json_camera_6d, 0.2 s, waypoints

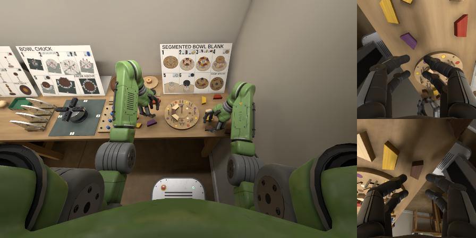R 175 32 728, -37 56 74, 40 82 -42, 36, tips 18 -26 147, 18 26 146, -18 26 147, -18 -26 147. L -139 -43 699, 19 53 83, 35 -83 44, 26, tips 18 21 146, 18 -21 146, -18 -20 146, -18 21 147. Base. Head 0 60. Camera 708, 0 -50 -87
{"right": {"position": [0.175, 0.032, 0.728], "rotation": [0.842, -0.139, 0.522, 0.396, 0.816, -0.421], "gripper": 0.036, "thumb": [0.018, -0.026, 0.147], "index": [0.018, 0.026, 0.146], "middle": [-0.018, 0.026, 0.147], "ring": [-0.018, -0.026, 0.147]}, "left": {"position": [-0.139, -0.043, 0.699], "rotation": [-0.918, -0.206, 0.339, 0.349, -0.826, 0.443], "gripper": 0.026, "thumb": [0.018, 0.021, 0.146], "index": [0.018, -0.021, 0.146], "middle": [-0.018, -0.020, 0.146], "ring": [-0.018, 0.021, 0.147]}, "base": [0.000, 0.000, 0.000], "head": [0.000, 1.052]}

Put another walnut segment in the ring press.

{"right": {"position": [0.175, 0.031, 0.728], "rotation": [0.844, -0.138, 0.518, 0.392, 0.818, -0.421], "gripper": 0.036, "thumb": [0.018, -0.026, 0.147], "index": [0.018, 0.026, 0.146], "middle": [-0.018, 0.026, 0.146], "ring": [-0.018, -0.026, 0.147]}, "left": {"position": [-0.193, -0.049, 0.691], "rotation": [-0.994, -0.021, 0.106, 0.071, -0.870, 0.488], "gripper": 0.026, "thumb": [0.018, 0.021, 0.146], "index": [0.018, -0.021, 0.146], "middle": [-0.018, -0.020, 0.146], "ring": [-0.018, 0.021, 0.146]}, "base": [0.000, 0.000, 0.000], "head": [0.000, 1.051]}
